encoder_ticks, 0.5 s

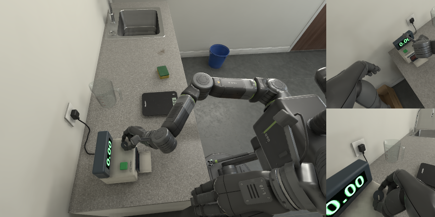R joints 98 10 -92 67 -138 89 -36, 699 -75 133, 62 20 -76, 30 -95 0, 13, tips 16 27 124, 16 67 125, 6 44 67, -9 40 60, -21 39 54. L joints 145 40 -92 93 101 -97 53, 430 175 400, 0 0 -100, -100 0 0, 96, tips 15 12 123, 21 -106 124, 4 -106 125, -13 -107 122, -28 -104 102. Torso joints 272. Camera 569 214 808, -6 -56 -82, -100 9 1
3161,2163,1005,2810,475,3064,1634,13,16,27,124,16,67,125,6,44,67,-9,40,60,-21,39,54,3694,2502,1003,3104,3202,947,2657,96,15,12,123,21,-106,124,4,-106,125,-13,-107,122,-28,-104,102,272

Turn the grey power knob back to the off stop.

3155,2287,1017,2924,495,2874,1477,0,16,40,121,17,53,121,7,45,63,-10,41,57,-21,41,51,3693,2502,1003,3104,3201,947,2656,96,15,12,123,21,-106,124,4,-106,125,-13,-107,122,-28,-104,102,272
